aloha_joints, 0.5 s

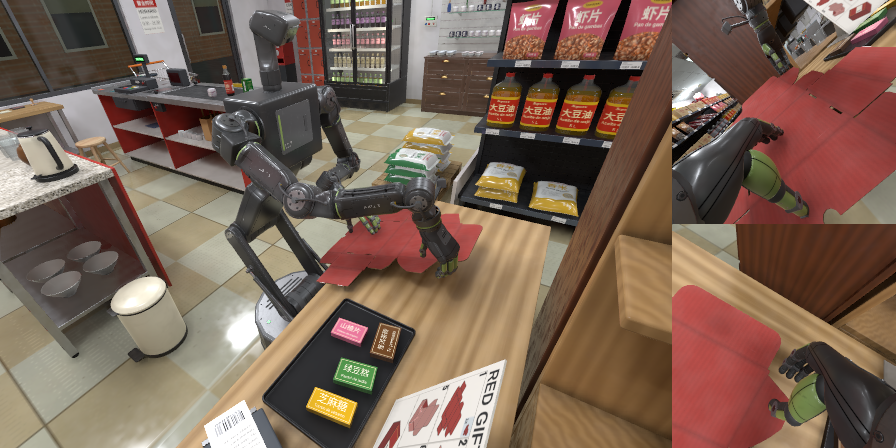R joints 63 8 -33 48 36 -84 23, 644 -120 904, -33 18 -93, 94 2 -33, 40, tips 15 19 124, 21 74 125, 4 75 125, -12 75 122, -28 77 109. L joints 7 24 -69 124 -40 -77 64, 337 17 809, 40 -3 -92, -90 16 -40, 96, tips 15 12 123, 21 -106 124, 4 -106 125, -13 -107 122, -28 -104 102. Torso joints 435. Base. Camera 835 -783 1477, -50 66 -56, 82 57 -7
[0.114, 0.418, -1.208, 2.167, -0.696, -1.339, 1.111, 1.00, 0.015, 0.012, 0.123, 0.021, -0.106, 0.124, 0.004, -0.106, 0.125, -0.013, -0.107, 0.122, -0.028, -0.104, 0.102, 1.106, 0.133, -0.568, 0.832, 0.625, -1.462, 0.393, 0.42, 0.015, 0.019, 0.124, 0.021, 0.074, 0.125, 0.004, 0.075, 0.125, -0.012, 0.075, 0.122, -0.028, 0.077, 0.109, 0.435, 0.000, 0.000, 0.000]

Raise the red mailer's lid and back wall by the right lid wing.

[0.142, 0.400, -1.163, 2.189, -0.557, -1.392, 1.044, 1.00, 0.015, 0.012, 0.123, 0.021, -0.106, 0.124, 0.004, -0.106, 0.125, -0.013, -0.107, 0.122, -0.028, -0.104, 0.102, 0.964, 0.164, -0.574, 0.940, 0.598, -1.408, 0.423, 0.42, 0.015, 0.019, 0.124, 0.021, 0.074, 0.125, 0.004, 0.074, 0.125, -0.012, 0.075, 0.122, -0.028, 0.077, 0.109, 0.435, 0.000, 0.000, 0.000]
